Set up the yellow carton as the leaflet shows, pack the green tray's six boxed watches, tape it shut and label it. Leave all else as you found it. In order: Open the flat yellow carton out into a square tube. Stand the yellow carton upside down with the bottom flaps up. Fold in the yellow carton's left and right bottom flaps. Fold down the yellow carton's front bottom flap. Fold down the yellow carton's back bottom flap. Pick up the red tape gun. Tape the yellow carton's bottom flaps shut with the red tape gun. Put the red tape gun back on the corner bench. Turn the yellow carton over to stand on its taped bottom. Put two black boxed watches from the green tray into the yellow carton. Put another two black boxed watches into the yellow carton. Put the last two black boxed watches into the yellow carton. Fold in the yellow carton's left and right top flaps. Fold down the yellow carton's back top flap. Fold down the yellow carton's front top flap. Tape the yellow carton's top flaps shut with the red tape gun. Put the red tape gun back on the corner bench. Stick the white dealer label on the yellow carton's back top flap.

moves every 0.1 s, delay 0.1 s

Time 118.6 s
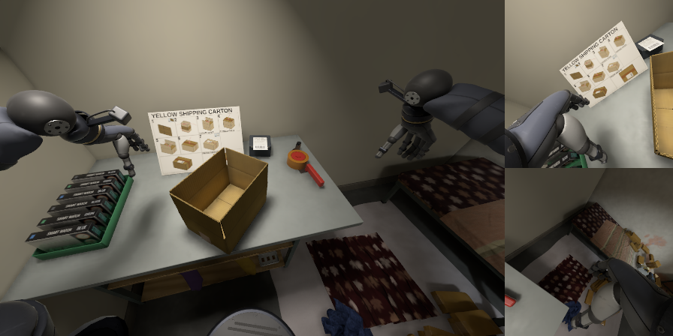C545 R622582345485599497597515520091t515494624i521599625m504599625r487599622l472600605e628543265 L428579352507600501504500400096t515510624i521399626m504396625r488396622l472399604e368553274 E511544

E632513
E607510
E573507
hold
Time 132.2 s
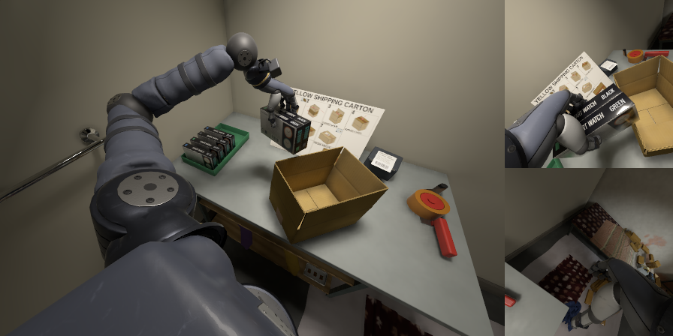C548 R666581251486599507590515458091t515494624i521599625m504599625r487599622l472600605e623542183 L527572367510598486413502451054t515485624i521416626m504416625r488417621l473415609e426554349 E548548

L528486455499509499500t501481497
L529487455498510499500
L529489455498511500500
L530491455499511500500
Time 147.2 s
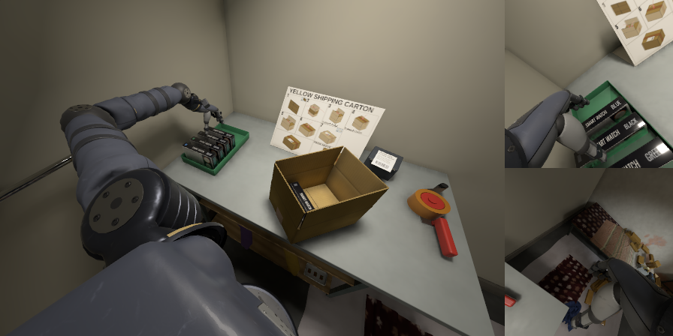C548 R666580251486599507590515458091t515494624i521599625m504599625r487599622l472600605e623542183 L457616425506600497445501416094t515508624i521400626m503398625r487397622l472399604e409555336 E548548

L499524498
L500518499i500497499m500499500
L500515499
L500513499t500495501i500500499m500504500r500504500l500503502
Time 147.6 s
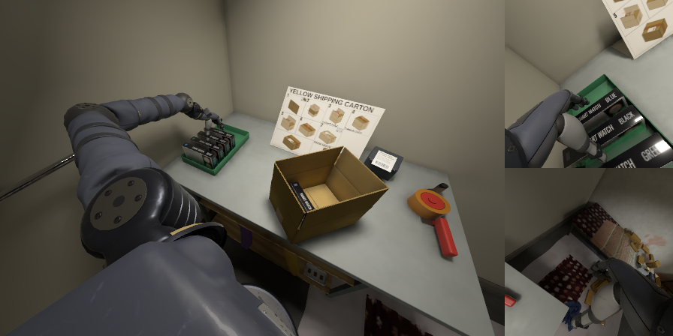C548 R666580251486599507590515458091t515494624i521599625m504599625r487599622l472600605e623542183 L456626424506600496446500416096t515509624i521399626m504397625r487396622l472397603e410554337 E548548

L500509500t500494501i500501500
L500505500t500495500i500505499m500505500r500504500l500503502
L500503500t500498500i500494498m500505500r500504500l500502501
L500504500500499500500t500503500m500505500r500504500l500503501
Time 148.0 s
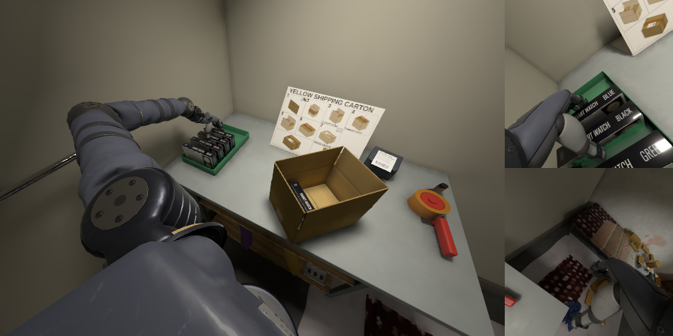C548 R666580251486599507590515458091t515494624i521599625m504599625r487599622l472600605e623542183 L456629424506600496446500416086t515504625i521404627m504401625r487401622l472401605e411554338 E548548

L500504500m500505500r500504500l500505502
L500504500m500505500r500504500l500505502
L500504500t500501500m500505500r500504500l500503501
Lt500499500i500503501m499500500l500498500
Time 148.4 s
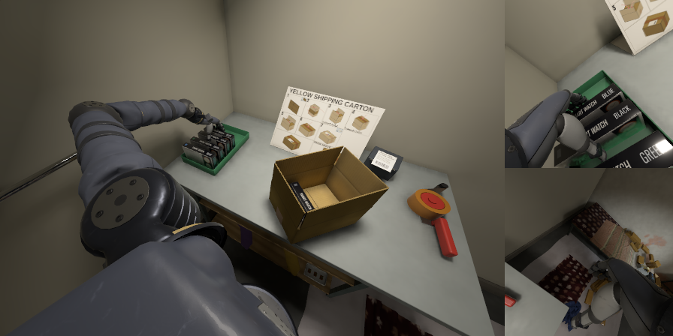C548 R666580251486599507590515458091t515494624i521599625m504599625r487599622l472600605e623542183 L457631425506600496447500415090t515507624i521396625m504408625r488406622l473409608e411554338 E548548

Lt500493502i500506502m499500500r500502500
L500501500t500491502i500507502l499497499
Lt500492502i500506501m500501500
Lt500494501m501502500
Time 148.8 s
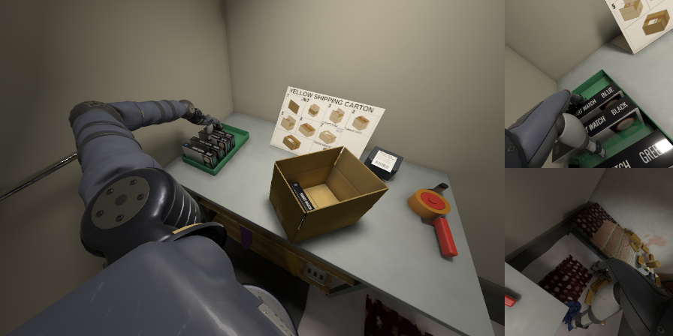C548 R666580251486599507590515458091t515494624i521599625m504599625r487599622l472600605e623542183 L457631424506600496447500415080t515501626i521403627m503408625r488408622l472406608e412554338 E548548

Lt500495501i500502500
Lt500495500i500502500m500502500
Lt500494500i500503500m500502500r500501500l500501500
Lt500494500i500503500
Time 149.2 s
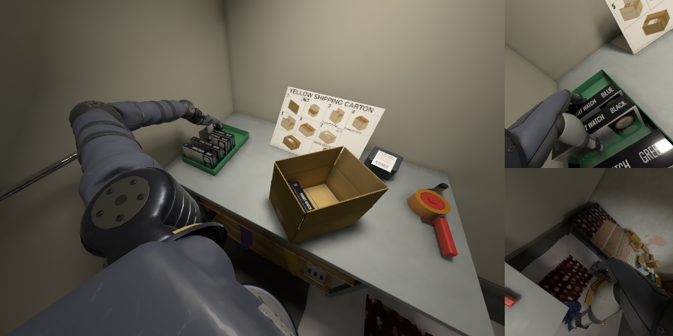C548 R666580251486599507590515458091t515494624i521599625m504599625r487599622l472600605e623542183 L457631424506600496447500415071t515495627i521406627m504410625r488408622l472407608e412554338 E548548

Lt501494500i500504500m500503500r500502500
Lt501493499i500504500m500504499r500502500l500502501
Lt501493499i500504500r500502500
Lt500492499i500505500m500505500r500503500l500504501
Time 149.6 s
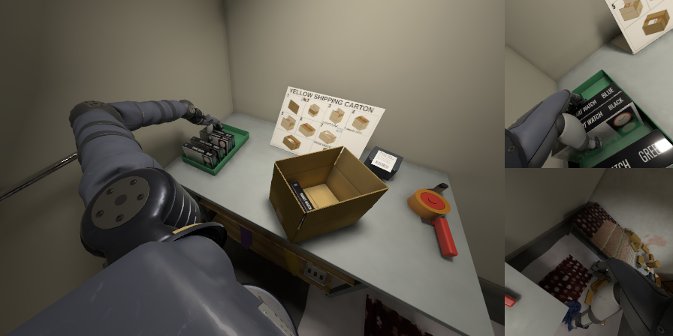C548 R666580251486599507590515458091t515494624i521599625m504599625r487599622l472600605e623542183 L457631424506600496447500415062t515489626i521411627m504412625r488410622l472408608e412554338 E548548

Lt500491499i500506500m500506500r500504500
Lt500491498i500507499m500508499r500506500
Lt500490498i500508499m500509499r500506500l500502500
Lt500488497i500509499m500510499r500506500
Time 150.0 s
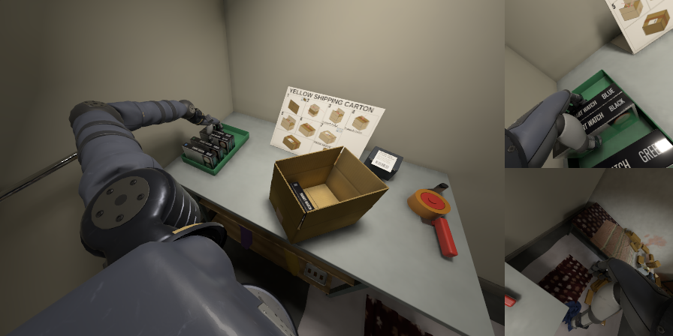C548 R666580251486599507590515458091t515494624i521599625m504599625r487599622l472600605e623542183 L457631424506600496447500415055t516486625i521415626m504416625r488415622l472412609e412554338 E548548

Lt500484497i500510499m500512499r500508500
Lt500482497i500510499r500502500l500502500
Lt500480497r500502500
hold
Lt499480497l500501500
Ll500501500
Ll500501500
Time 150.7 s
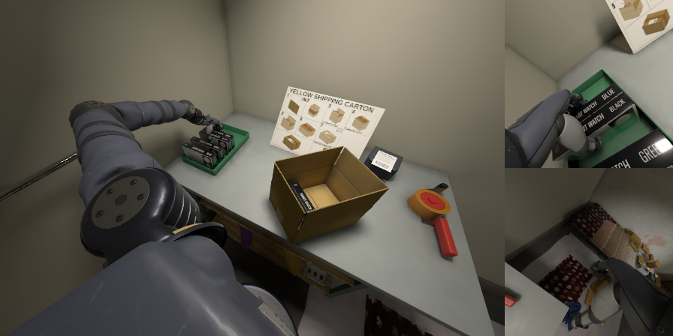C548 R666580251486599507590515458091t515494624i521599625m504599625r487599622l472600605e623542183 L457632424506600496447500415054t516487625i521418626m504419625r488419622l473416609e412554338 E548548

Ll500501500
Ll500501500
Lr500502499l500501500
Ll500501500
hold
Ll499501500
Lt499480497
Ll500501500
Ll500502500
hold
hold
Ll500502500
hold
hold
hold
Lr500501500
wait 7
Lt499480497
hold
hold
Lm501510498
hold
hold
hold
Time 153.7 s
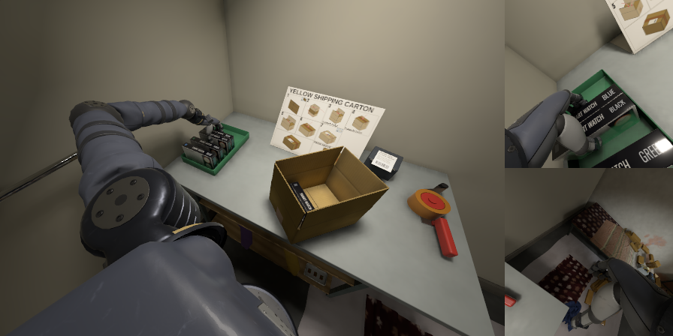C548 R666580251486599507590515458091t515494624i521599625m504599625r487599622l472600605e623542183 L457632424506600496447500415054t515488625i521418626m504419625r487419621l473421609e412554338 E548548

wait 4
L500492499
L500484499
L500476500r501502500
L500470500
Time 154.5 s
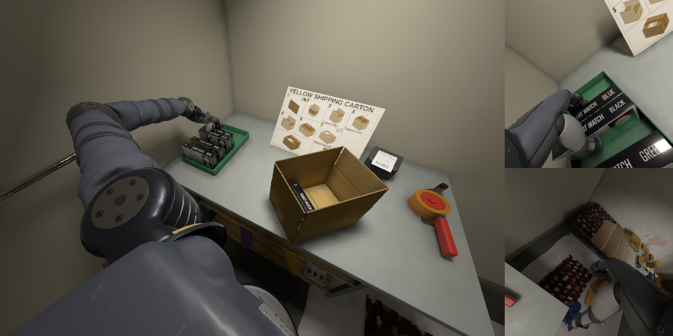C548 R666580251486599507590515458091t515494624i521599625m504599625r487599622l472600605e623542183 L456628424506600496447500415054t515488625i521418626m504419625r487419621l473421609e411554337 E548548

L500464500
L502461498500501500500
L517466489500504500500
L532472479500506499500e496503495
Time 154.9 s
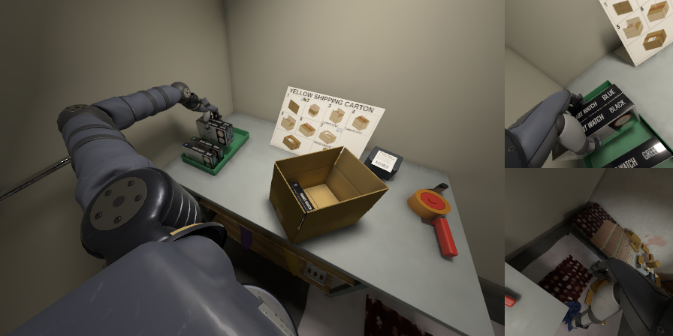C548 R666580251486599507590515458091t515494624i521599625m504599625r487599622l472600605e623542183 L458613424506600496446500416054t515488625i521418626m504419625r488419621l473421609e408554335 E548548

L540475474499508499500t500480497e498504497
L541475473499508499500
L540476472498508499500
L539475472498508499500
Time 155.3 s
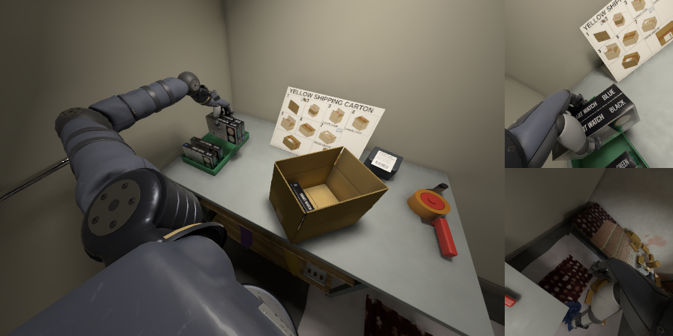C548 R666581251486599507590515458091t515494624i521599625m504599625r487599622l472600605e623542183 L474603413507600495437500422054t515488625i521418626m504419625r488419621l473421609e407555333 E548548

L539474472498508498500
L539474472499508498500
L538475472499508498500
L538475471498508498500
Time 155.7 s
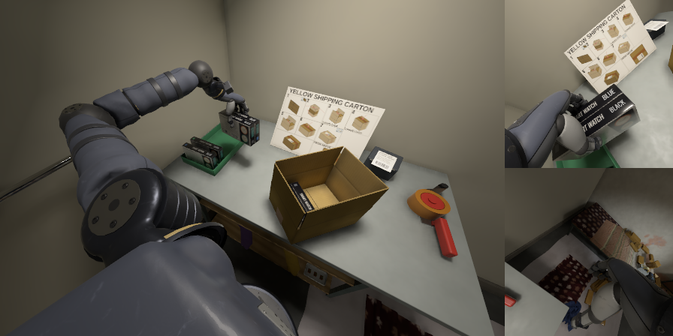C548 R666581251486599507590515458091t515494624i521599625m504599625r487599622l472600605e623542183 L490593401508599492429500430054t515488625i521418626m504419625r488419621l473421609e409554335 E548548

L538476471498508498500
L538476470498508498500
L538476470498508499500r500502499
L538476470498508498500
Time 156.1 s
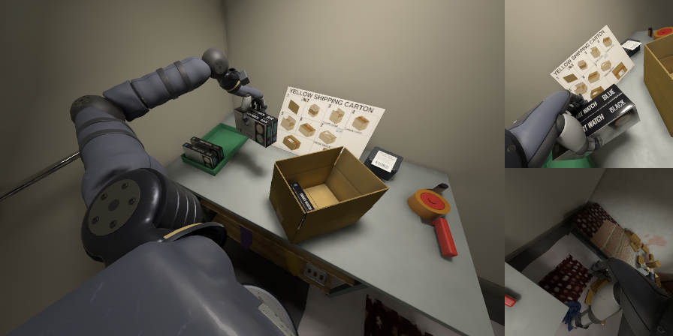C548 R666581251486599507590515458091t515494624i521599625m504599625r487599622l472600605e623542183 L506583388509599488421500439054t515488625i521418626m504419625r488419621l473421609e413551340 E548548

L538478469499508498500t500480497
L537479468499509498500
L537480468499509499500e522486513
L538480467498508498500
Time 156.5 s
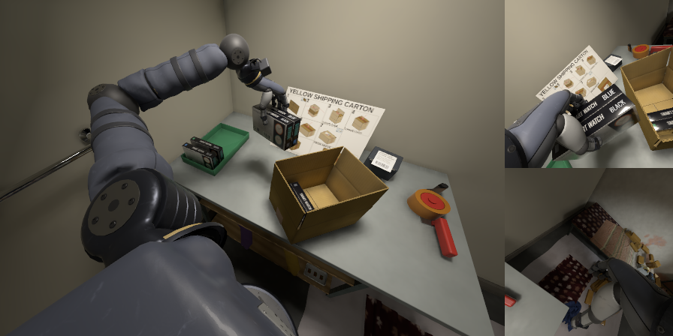C548 R666581251486599507590515458091t515494624i521599625m504599625r487599622l472600605e623542183 L522574375510598485414501449054t515488625i521418626m504419625r488419621l473421609e421548346 E548548

L538481467499508498500
L538485466499508499500
L539486466499509499500
L539487465499509499500m500510498
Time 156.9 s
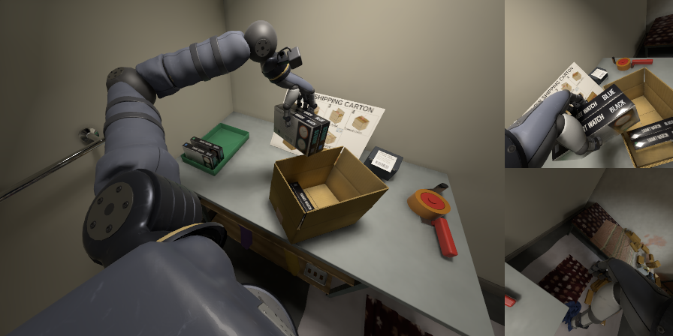C548 R666580251486599507590515458091t515494624i521599625m504599625r487599622l472600605e623542183 L538567360509598483408501460054t515488625i521418626m504419625r488419621l473421609e432541352 E548548

L539490465499508499500e533482509
L539492464499508499500
L538494464499509500500
L536497465499508500500
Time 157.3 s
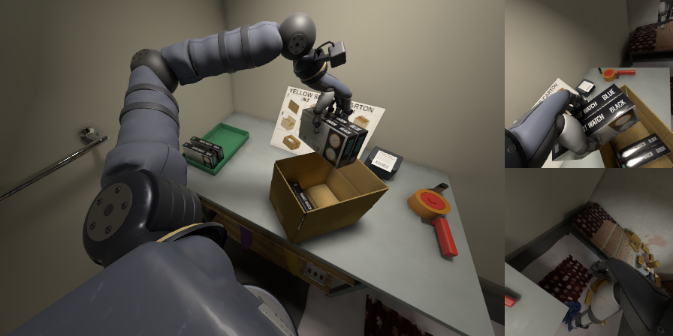C548 R666580251486599507590515458091t515494624i521599625m504599625r487599622l472600605e623542183 L555563345507598480404502472054t515488625i521418626m504419625r488419621l473421609e447534356 E548548

L523499478500505500500
hold
hold
L497499501
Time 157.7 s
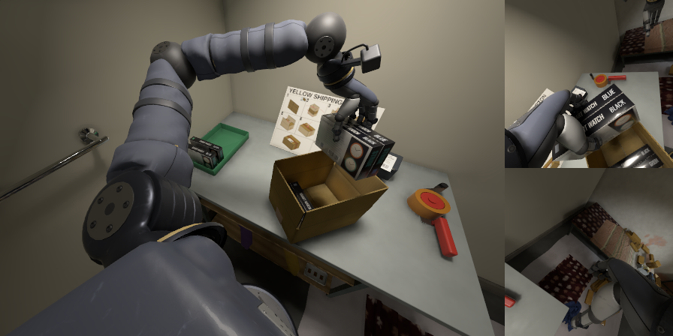C548 R666581251486599507590515458091t515494624i521599625m504599625r487599622l472600605e623542183 L562563337505598480402501478054t515488625i521418626m504419625r488419621l473421609e458531357 E548548

hold
hold
hold
hold
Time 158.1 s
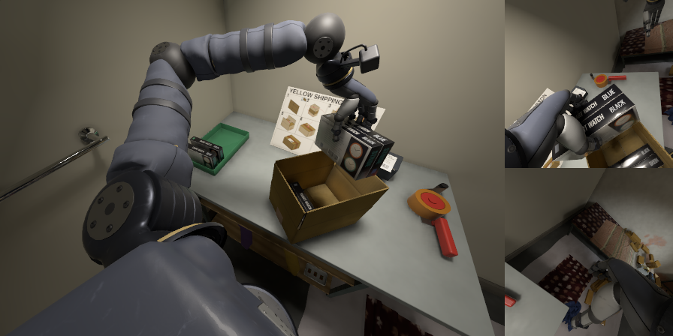C548 R666580251486599507590515458091t515494624i521599625m504599625r487599622l472600605e623542183 L562563337506598480402501478054t515488625i521418626m504419625r488419621l473421609e458531357 E548548

hold
Lr499502500
Lm501511498
hold
Lr500502500
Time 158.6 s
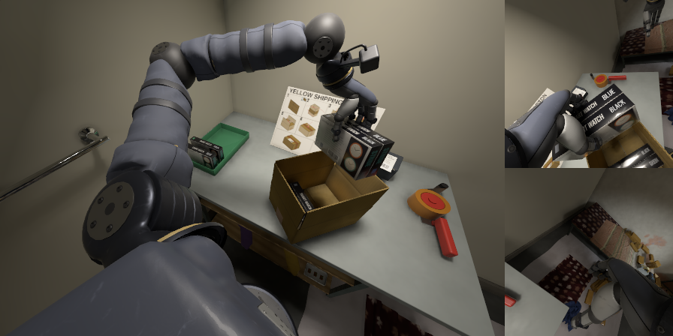C548 R666580251486599507590515458091t515494624i521599625m504599625r487599622l472600605e623542183 L562563337506598480402501478054t515488625i521418626m504419625r487420621l473421609e458531357 E548548

hold
hold
hold
hold
Lt500480497
hold
hold
hold
hold
hold
Lr501502500
hold
hold
Lr500502500
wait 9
L499508495499500499500
L499519490
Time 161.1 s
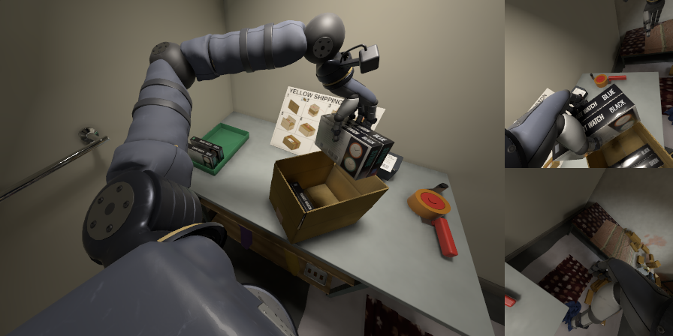C548 R666580251486599507590515458091t515494624i521599625m504599625r487599622l472600605e623542183 L562563337506598480402502478054t515488625i521418625m505420625r488420621l473421609e458531357 E548548

L499525491499500499500
L499524495e496506501
L498523502501500500500
L497520507502500500500
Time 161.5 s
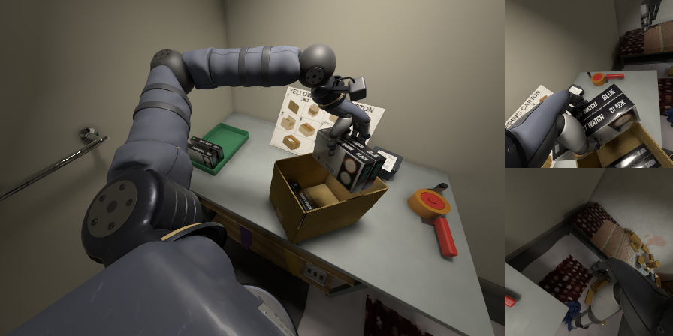C548 R666580251486599507590515458091t515494624i521599625m504599625r487599622l472600605e623542183 L562574334507597479402502478054t515488625i521418625m505420625r488420621l473421609e456535358 E548548

L498521504505500501500
L501525497507500502500
L502536493507500502500t500480497
L503546493506500502500e511510503
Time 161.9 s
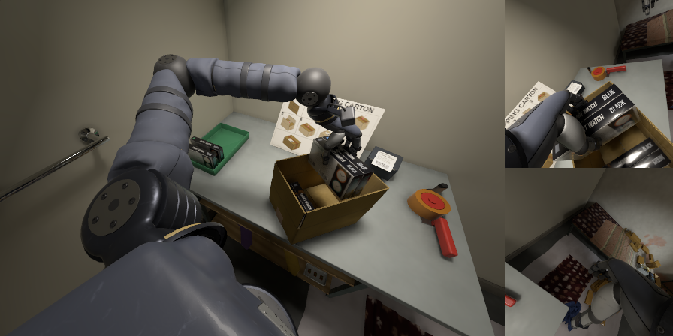C548 R666580251486599507590515458091t515494624i521599625m504599625r487599622l472600605e623542183 L562584335505599486402502478054t515488625i521418625m505420625r488420621l473421609e457537358 E548548

L503551494505500504500m500511497e517510503
L505552496503500507500e524510503
L508552499499500511500
L511551502496500514500
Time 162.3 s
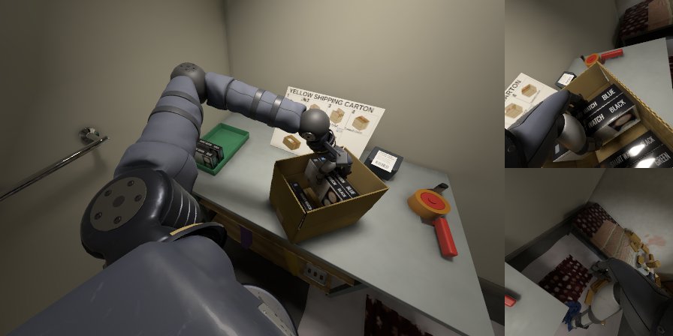C548 R666580251486599507590515458091t515494624i521599625m504599625r487599622l472600605e623542183 L563606333497600492402496478054t516488625i521418625m504420625r488420621l473421609e464541359 E548548

L509546502496500514500m500510498
L504540501497500511500
L497528499498500507500
L491517497499500504500e502504500
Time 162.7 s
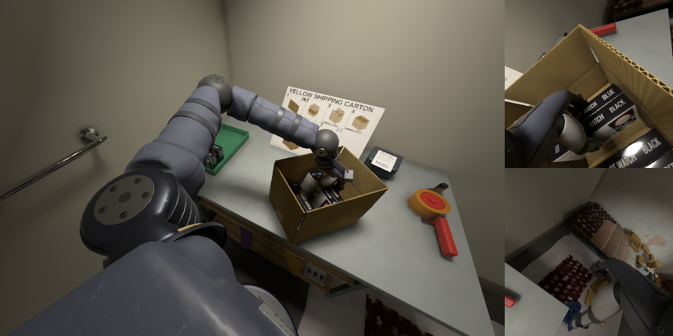C548 R666580251486599507590515458091t515494624i521599625m504599625r487599622l472600605e623542183 L565625334479597486405476479054t516488625i521418625m504420625r488420621l473421609e478548359 E548548

L487507496t499480497e493500501
L485501495e489499501
L484499495e487499501
L484499495t499479497i501507500l500502500e487499501
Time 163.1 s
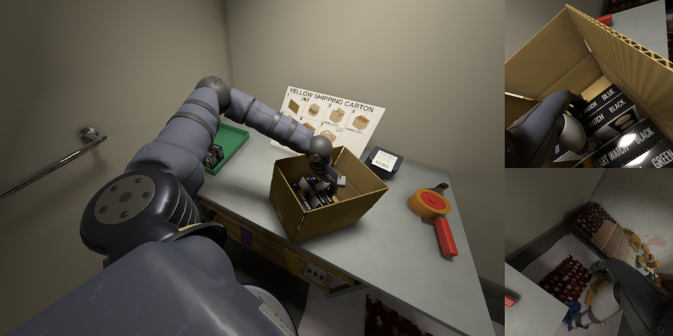C548 R666580251486599507590515458091t515494624i521599625m504599625r487599622l472600605e623542183 L560628332477596486406475479054t515488625i521418625m504420625r488420621l473421609e476549359 E548548

L486499496500500499500e487498501
L490499497501500497500e487499501
L494501498502500492500
L497503499504500487500
